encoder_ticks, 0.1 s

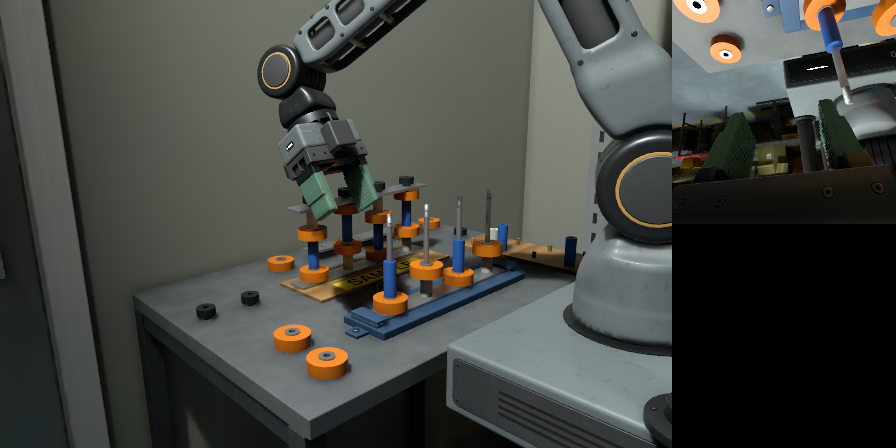R joints -26 19 105 13 86 21, 351 187 1037, -53 0 -84, 0 -100 0, 60. Torso joints 506. Base. Camera -170 634 1182, 75 -62 -25, -64 -77 -3
1756,2263,3245,2199,3024,2289,60,506,0,0,2048

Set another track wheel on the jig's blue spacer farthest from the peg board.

1708,2354,3185,2226,2985,2320,60,506,0,0,2048
